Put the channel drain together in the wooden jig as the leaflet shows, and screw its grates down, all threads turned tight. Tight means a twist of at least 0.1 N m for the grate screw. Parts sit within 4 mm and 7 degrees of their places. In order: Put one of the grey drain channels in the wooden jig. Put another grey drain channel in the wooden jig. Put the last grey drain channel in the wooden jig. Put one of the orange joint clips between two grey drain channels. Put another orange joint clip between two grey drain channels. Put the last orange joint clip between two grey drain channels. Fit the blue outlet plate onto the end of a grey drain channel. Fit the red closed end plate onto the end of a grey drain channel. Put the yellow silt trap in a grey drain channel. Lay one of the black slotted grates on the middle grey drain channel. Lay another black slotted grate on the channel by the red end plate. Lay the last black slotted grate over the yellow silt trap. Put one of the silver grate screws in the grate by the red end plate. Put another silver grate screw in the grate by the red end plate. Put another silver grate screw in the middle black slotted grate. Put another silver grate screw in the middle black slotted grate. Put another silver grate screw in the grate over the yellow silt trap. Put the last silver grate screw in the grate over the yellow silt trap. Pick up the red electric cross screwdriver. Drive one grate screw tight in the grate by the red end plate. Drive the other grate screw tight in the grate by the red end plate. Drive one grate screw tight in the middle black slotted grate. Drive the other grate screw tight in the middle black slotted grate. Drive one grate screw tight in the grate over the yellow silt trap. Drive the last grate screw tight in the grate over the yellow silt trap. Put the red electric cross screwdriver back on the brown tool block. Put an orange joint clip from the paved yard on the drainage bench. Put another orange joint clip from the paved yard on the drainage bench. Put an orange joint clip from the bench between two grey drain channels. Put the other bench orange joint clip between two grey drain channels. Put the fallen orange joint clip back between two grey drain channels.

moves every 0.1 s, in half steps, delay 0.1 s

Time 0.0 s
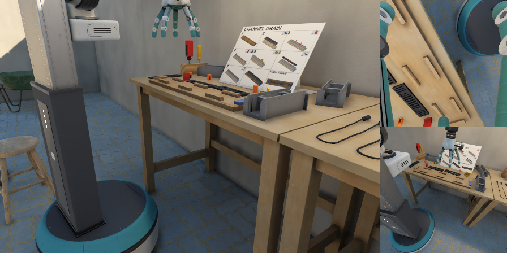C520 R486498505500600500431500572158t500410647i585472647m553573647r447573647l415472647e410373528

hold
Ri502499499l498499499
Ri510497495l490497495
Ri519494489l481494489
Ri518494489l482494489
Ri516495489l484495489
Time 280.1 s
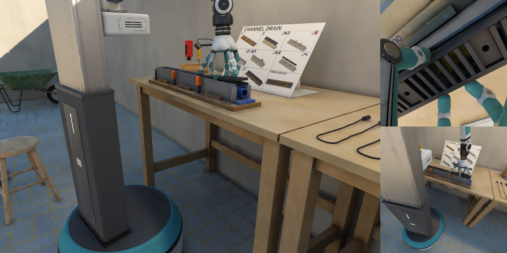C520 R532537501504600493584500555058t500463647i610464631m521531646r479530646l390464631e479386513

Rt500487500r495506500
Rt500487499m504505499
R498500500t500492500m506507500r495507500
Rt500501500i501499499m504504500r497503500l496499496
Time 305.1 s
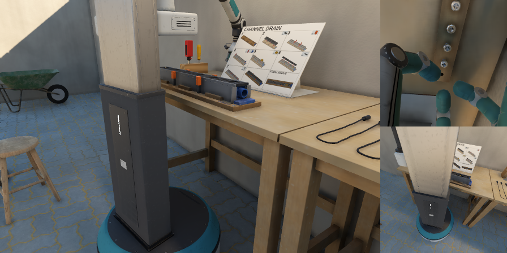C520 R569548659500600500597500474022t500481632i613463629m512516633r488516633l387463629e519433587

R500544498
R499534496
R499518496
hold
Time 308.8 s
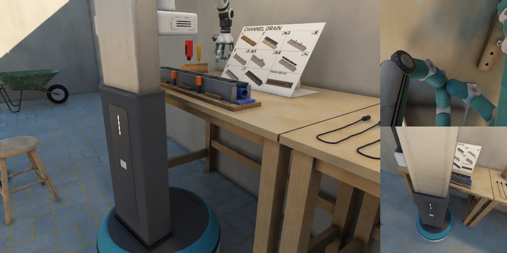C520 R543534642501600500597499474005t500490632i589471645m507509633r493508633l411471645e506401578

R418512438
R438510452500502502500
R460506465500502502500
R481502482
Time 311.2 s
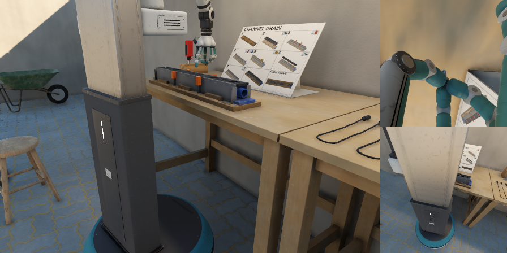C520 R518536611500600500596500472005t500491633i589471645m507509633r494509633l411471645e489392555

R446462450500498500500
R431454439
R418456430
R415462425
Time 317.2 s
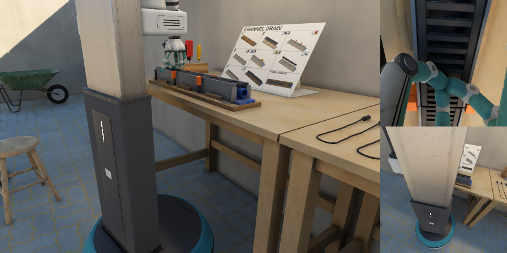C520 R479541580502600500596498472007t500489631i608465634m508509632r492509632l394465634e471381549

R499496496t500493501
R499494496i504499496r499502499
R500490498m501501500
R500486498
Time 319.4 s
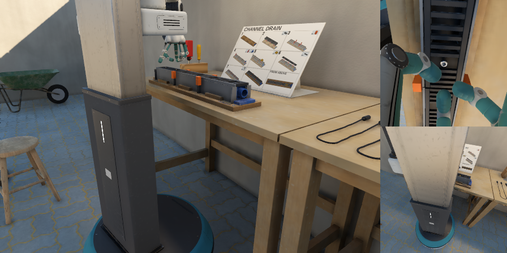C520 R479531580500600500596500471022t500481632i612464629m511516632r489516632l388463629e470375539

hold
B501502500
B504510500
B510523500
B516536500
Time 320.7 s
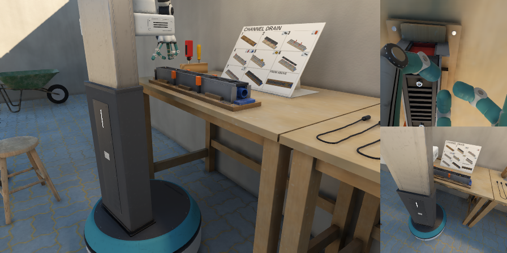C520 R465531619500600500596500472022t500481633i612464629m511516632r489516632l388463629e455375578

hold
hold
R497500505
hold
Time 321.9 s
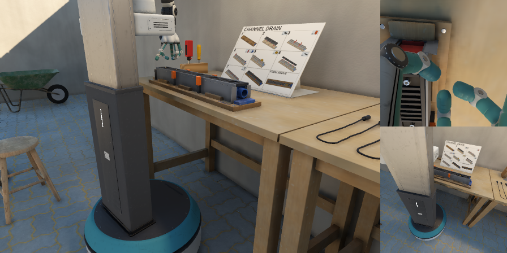C520 R474533623500600500596500471022t500481633i612464629m511516632r489516632l388463629e460378581

R600514545500498500500
R605514546
R606514545
R606514545
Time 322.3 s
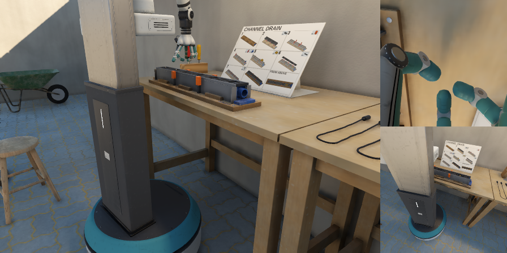C520 R497536633499600500596501472022t500481633i612464629m511516632r489516632l388463629e473386587

R605514547
R605514547
R605514546501498498500
R605514546
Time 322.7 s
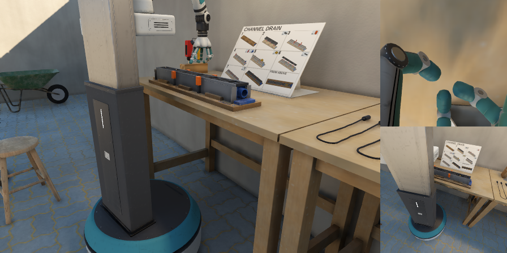C520 R520540644500600500596500473022t500481633i612464629m511516632r489516632l388463629e485396592

R607514547
R607514547
R605514546500498500500
R603514546
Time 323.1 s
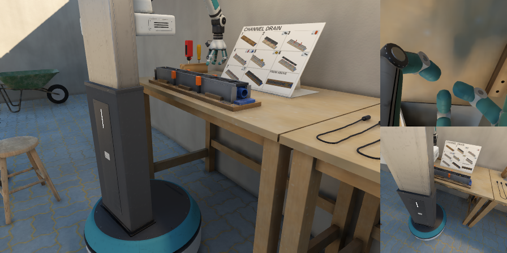C520 R544544654499600500597501474022t500481633i612464629m511516632r489516632l388463629e496412597

R598512543
R588510539
R567506528
R544504518
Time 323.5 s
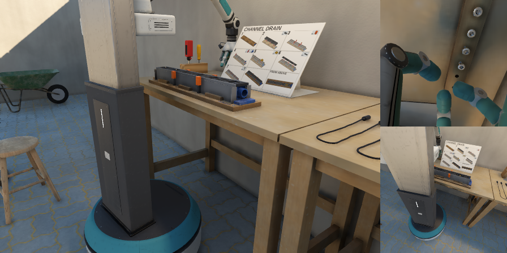C520 R563547663499600499597501474022t500481633i612464629m511516632r489516632l388463629e504430599

R521500509
R506498500
hold
hold
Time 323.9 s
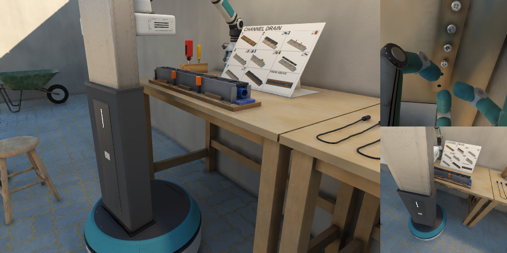C520 R566547664500600500597500474022t500481633i612464629m511516632r489516632l388463629e505433599

R500522498
R500542498
R500546498
R500534498
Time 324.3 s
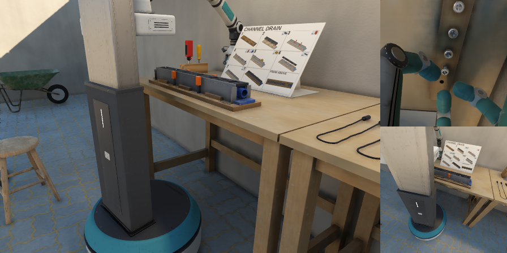C520 R566554664500600500597500474022t500481633i612464629m511516632r489516632l388463629e506439600

R499520496
hold
hold
hold
hold
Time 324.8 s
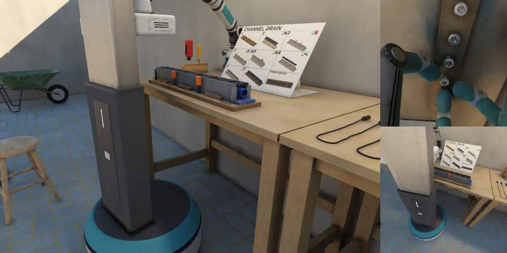C520 R566557664500600500597500474022t500481633i612464629m511516632r489516632l388463629e506441600

hold
R499496496
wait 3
Rt500504500m499497500r501497500
Rt500505500m498496500r502496500
Rt500505500
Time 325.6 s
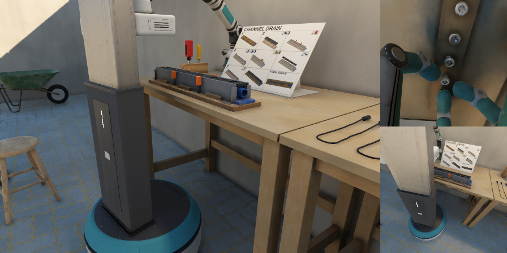C520 R566557664500600500597500474019t500483633i612464629m511515632r489515632l388463629e506441600

Rt500505500m497496500r503496500
Rt500505500m497496500r503496500
Rt500505500m497496500r503496500
Rt500505500m497496500r503496500
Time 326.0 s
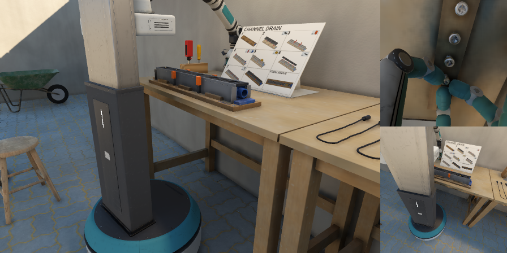C520 R566557664500600500597500474008t500489633i612464629m508510633r493510633l388463629e506441600

Rt500500499m500500499r503496500
Rt500501499m499499499r501499500
Rt500503497i499500501m498498497r502499497l501501501
Rt500505497i496501504m497497498r502498497l505502504
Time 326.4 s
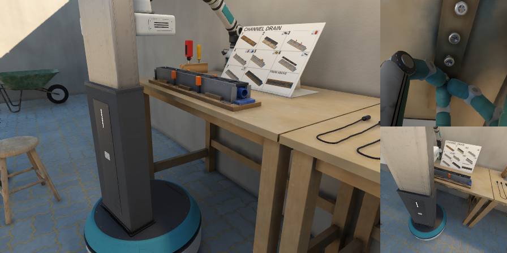C520 R566557664500600500597500474005t500490633i612464629m508509633r494508633l388463629e506441600

Ri494502505m497496497l506502505
Rt500505497i494502505r503497497l506502505
Rt500506496i494502505m496495496l506502505
Ri494502505r504496496l506502505
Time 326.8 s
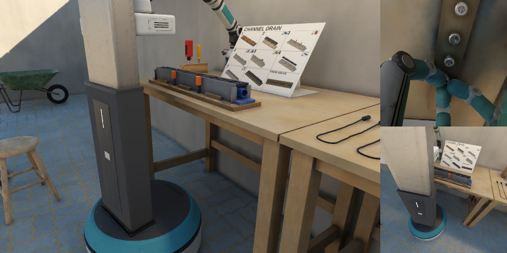C520 R566557664500600500597500474005t500491633i607465634m507510633r494508633l394465634e506441600

Ri494502504l506502504
Ri494502504m496494496l506502504
R500498498i493502504l506502504
R500496498i493502504l507502504
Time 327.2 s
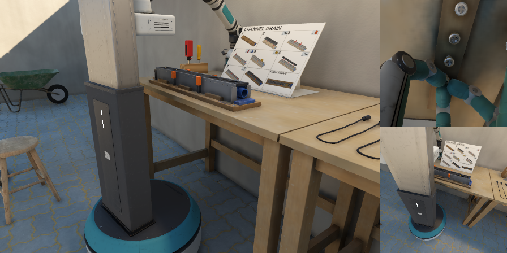C520 R566557664500600500597500474005t500491633i600468640m507510633r494508633l401468640e506441600

R499490496i493502504l507502504
R499484496i494502503
R501480498i495502502l505502502
R499482496
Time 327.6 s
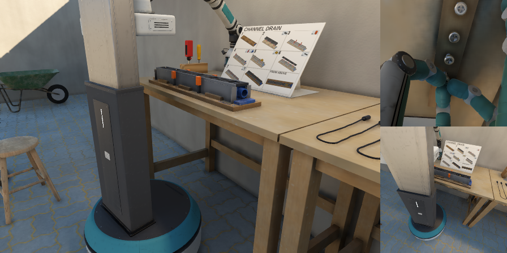C520 R566554664500600500597500474005t500491633i592470644m507510633r493508633l408470644e506439600

R499472496
R500456498
R491438490500498500500
R473420474500496500500
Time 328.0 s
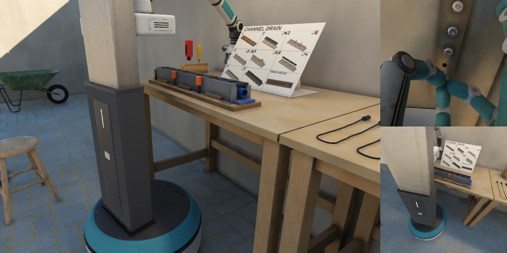C520 R566547664500600500597500474005t500491633i589471645m507510633r493508633l411471645e505431599

R454416456500496500500
R437428440500494500500
R428442428500492500500
R426452420500492500500
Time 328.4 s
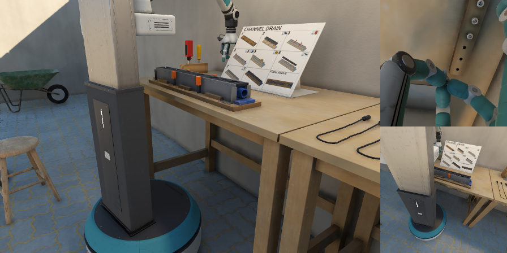C520 R555531654501600501598499478005t500491633i589471645m507510633r493508633l411471645e496405591

R430462411499492502500
R439474400499492502500
R457488389
R477504384
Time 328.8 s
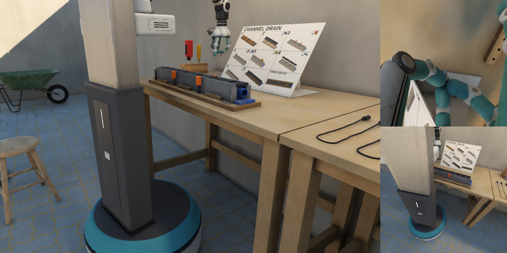C520 R540524634501600501599499484005t500491633i589471645m507510633r493508633l411471645e488388579

R495516386498506500500
R510524392498512500500
R522532401500514500500
R533538411500512500500
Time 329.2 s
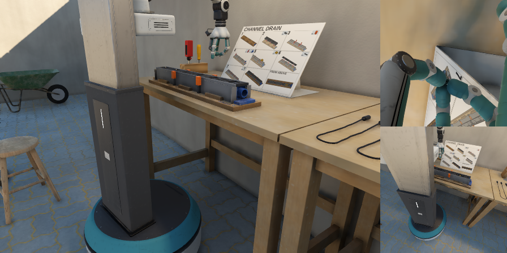C520 R539528610500600501598500479005t500491633i589471645m507510633r493508633l411471645e491385570

R533538426498510500500
R528530447
R517518471500502500500
R507506488
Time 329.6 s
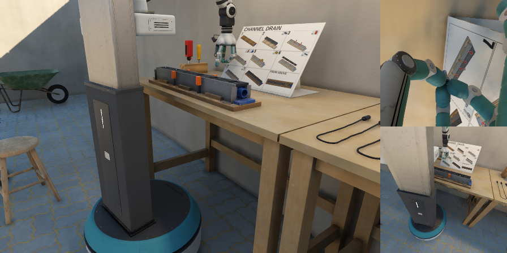C520 R546536595500600500596500473005t500491633i589471645m507510633r493508633l411471645e498388567

hold
hold
hold
hold
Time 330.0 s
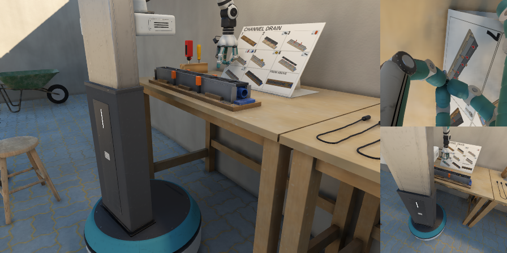C520 R547536595500600500596500472005t500491633i589471645m507510633r493508633l411471645e498388567

hold
R498500500
hold
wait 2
B499502500
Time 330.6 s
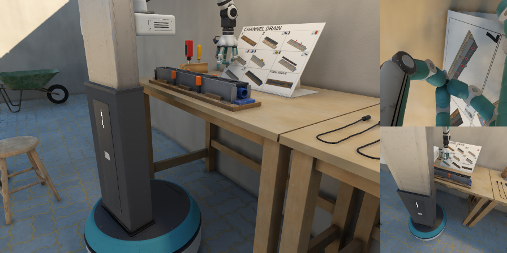C520 R546536595500600500596500473005t500491633i589471645m507510633r493508633l411471645e498388567

B497510500
Rm495494495r505497496 B494522500
B491533500
B489542500
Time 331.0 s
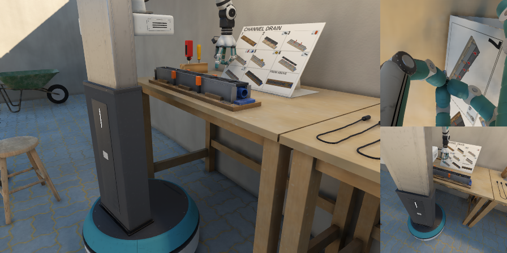C520 R541537598500600501596501472005t500491633i589471645m507510633r493508633l411471645e490388571

B488548500
Rm496495496 B487550500
Rr503496496 B487548500
B488543500
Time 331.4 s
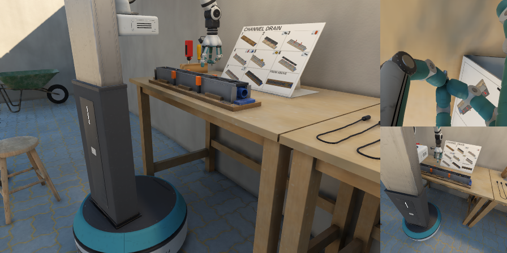C520 R522536610500600500596500473005t500491633i589471645m507509633r494508633l411471645e471388583

B490536501
B492527501
B496516500
hold
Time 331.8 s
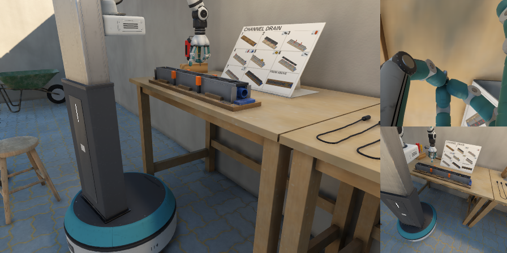C520 R509536616500600501596500473005t500491633i589471645m507509633r494508633l411471645e460388589

hold
hold
hold
hold
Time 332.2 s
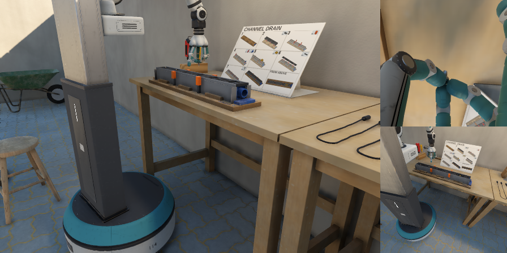C520 R509536617500600501596500473005t500491633i589471645m507509633r494508633l411471645e460388590

hold
hold
hold
R494492483
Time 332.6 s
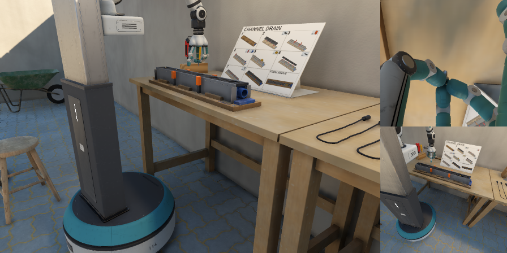C520 R508536617500600501596500473005t500491633i589471645m507509633r494508633l411471645e460388590

R488482462
R484470438
R479464417
R474460406498498500500
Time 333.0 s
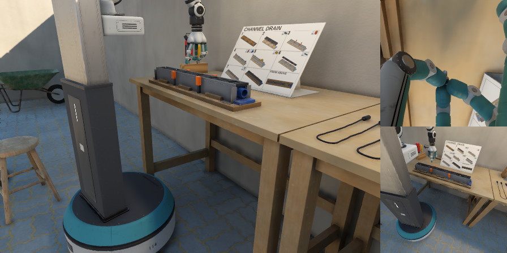C520 R505530603500600501596500473005t500491633i589471645m507509633r493508633l411471645e455381581

R472460400
R472466398
R471476396
R471492394
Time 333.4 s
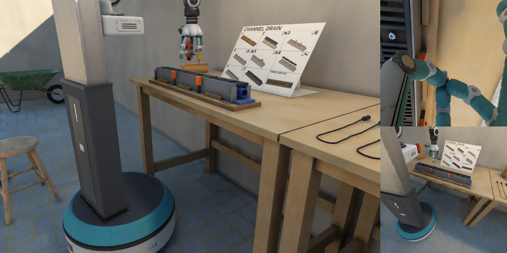C520 R498522580500600501596500473005t500491633i589471645m507509633r493508633l411471645e445373568

R472510398498502500500
R478536413
R483556434498504500500
R491556465
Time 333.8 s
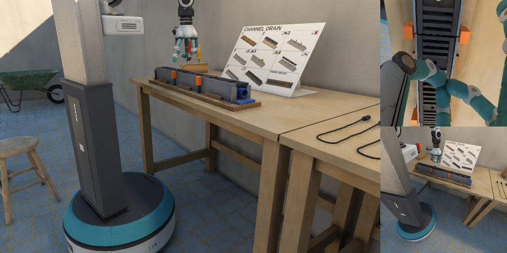C520 R493529560500600501596500471005t500491633i589471645m507509633r493508633l411471645e449375560

R495542489
R498522500
hold
R501502504
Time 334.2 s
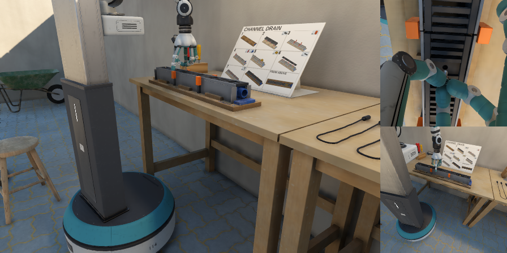C520 R492535559500600501596500471005t500491633i589471645m507509633r493508633l411471645e454377559

hold
hold
R500504502
R500508500
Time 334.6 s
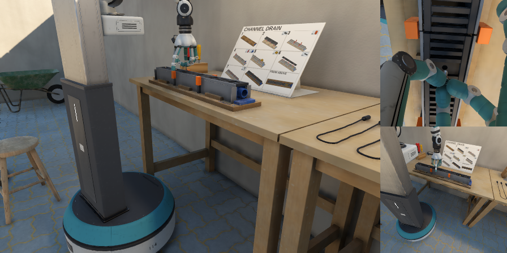C520 R492535559500600500596500471005t500491633i589471645m507509633r493508633l411471645e455378559

R500510500
R500510502
R501510504
R501510504
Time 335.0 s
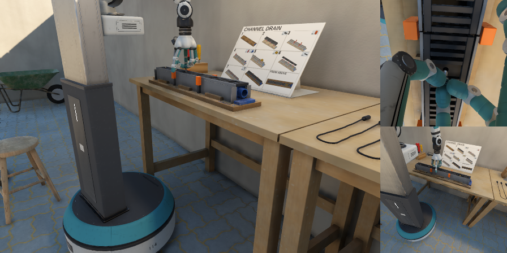C520 R493537558500600500596500471005t500491633i589471645m507509633r493508633l411471645e457379559

R501508504
R501506504
R499504504
R499504504
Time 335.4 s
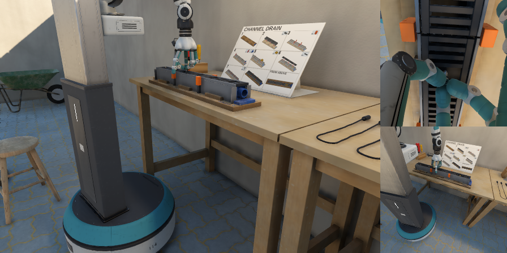C520 R493539559500600500596500471005t500491633i589471645m507509633r493508633l411471645e458380559

R499504504
R501506504
hold
R501504504
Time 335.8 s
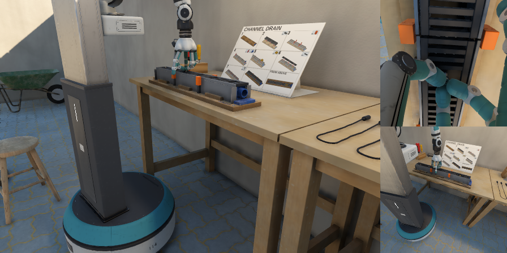C520 R493540559500600500596500471005t500491633i589471645m507509633r493508633l411471645e459381559

hold
hold
hold
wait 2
R500502506
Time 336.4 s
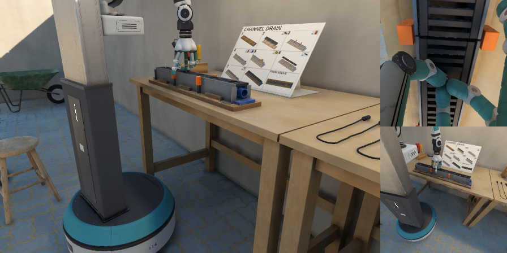C520 R493540559500600500596500471005t500491633i589471645m507509633r493508633l411471645e459381559

hold
hold
hold
R500504502
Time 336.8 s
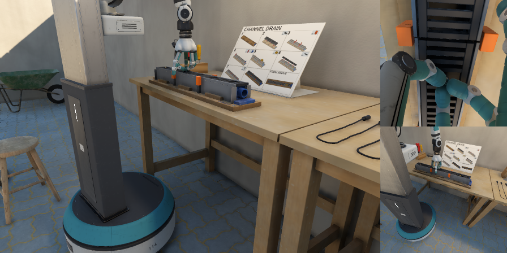C520 R493540559500600500596500471005t500491633i589471645m507509633r493508633l411471645e459381560

R500508502
R501508504
R499506504
hold
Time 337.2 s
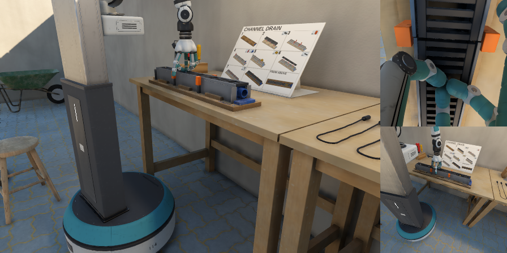C520 R493541559500600500596500471005t500491633i589471645m507509633r493508633l411471645e461382560

R499504504498500500500t500506495
hold
hold
Rt500505496m497497497r503497497
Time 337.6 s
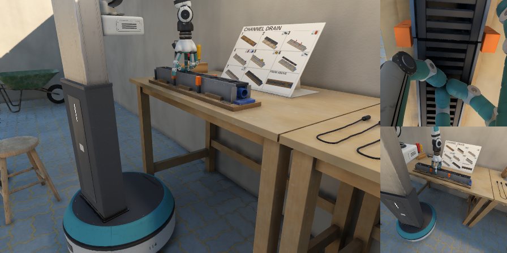C520 R493541559500600500596500471005t500491633i589471645m507509633r492508633l411471645e461382560

R499506504t500502499m499499499r501499499
Rt500499500m500501500r500501500
R500502502
Rt500498500m501501500r499501500
R499498504m501501500
R499494504t500496500i502499499m502503500r498503500l498499499
